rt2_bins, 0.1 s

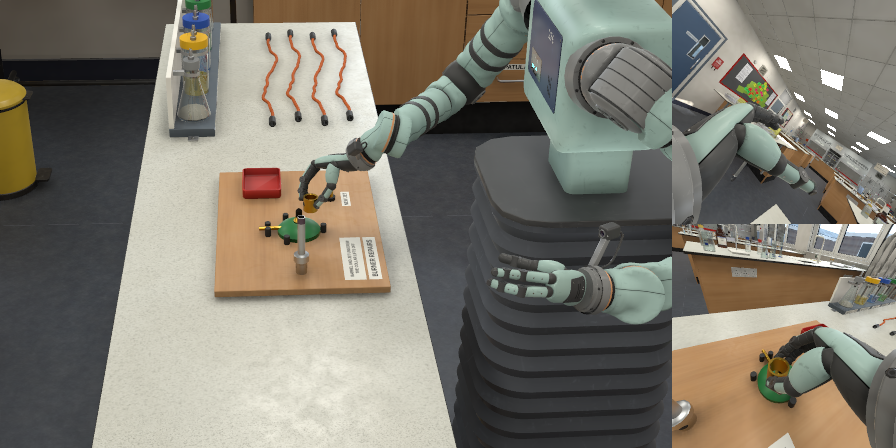R 445 -165 104, 45 36 -82, 62 -78 0, 22, tips 13 21 104, 20 56 105, 6 57 105. L 233 484 357, 92 -37 11, -32 -90 -30, 81, tips 13 10 103, 18 -89 104, 3 -89 105. Base. Camera 556 1698 1145, -7 -86 -51, -100 8 1

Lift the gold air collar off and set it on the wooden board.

0 120 137 120 128 128 123 230 128 128 128 128 128 128 128 128 128 128 128 128 128 128 128 0 128 128 128 128 128 128 128 128 128 128 128 128
